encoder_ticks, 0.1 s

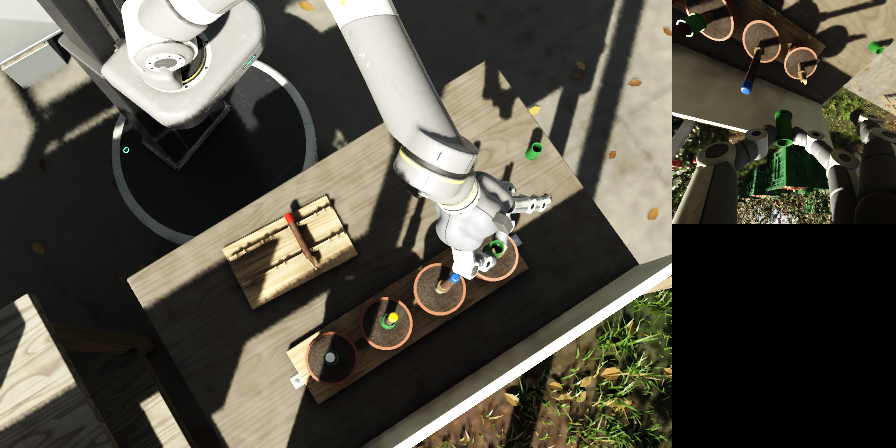R joints -50 41 -83 81 -97 -81 76, 748 29 358, 50 7 -87, -10 99 2, 15, tips 0 -20 174, 30 95 176, 0 18 177, -30 102 174. Torso joints 675. Base. Camera 673 -256 1443, -12 15 -98, 78 62 -1
1475,2515,1102,2966,939,1123,2915,15,0,-20,174,30,95,176,0,18,177,-30,102,174,675,0,0,2048

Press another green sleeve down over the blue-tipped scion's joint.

1509,2488,1108,2993,947,1117,2844,0,0,10,159,30,95,176,0,-29,147,-30,108,170,675,0,0,2048
